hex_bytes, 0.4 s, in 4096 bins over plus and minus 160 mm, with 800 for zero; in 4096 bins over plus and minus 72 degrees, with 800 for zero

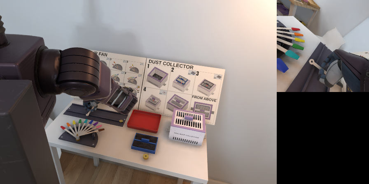R -230 701 868, 0 100 -1, -95 0 31, 0, tips 14 29 91, 16 45 92, 5 36 55, -8 33 50, -17 32 45. Base. Camera 722, 3 55 84, 100 -5 0

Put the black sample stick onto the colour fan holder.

803805796800800800FF5800800800800800800800800800800800800800800800800800800
